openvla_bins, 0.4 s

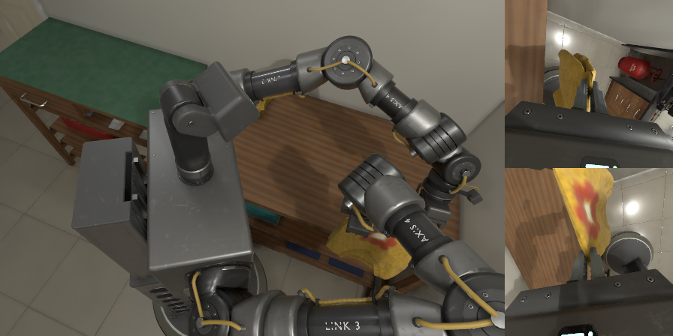R 264 130 750, 20 39 90, -34 89 -32, 8. L 397 166 734, -13 85 50, -28 46 -84, 8. Base. Camera 942, 4 -54 -84

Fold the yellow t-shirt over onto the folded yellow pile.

128 127 129 128 128 128 18 128 127 129 128 128 128 18 128 128 128
